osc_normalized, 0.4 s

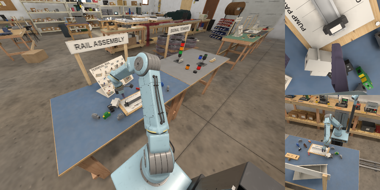R 556 -107 974, -14 -15 -98, -95 30 8, 69. Base. Camera 5 133 1523, 58 -46 -67, -62 -78 0

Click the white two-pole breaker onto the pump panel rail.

[0.299, 0.333, -0.161, -0.469, 0.160, -0.487, -1.00, 0.000, 0.000, 0.000]
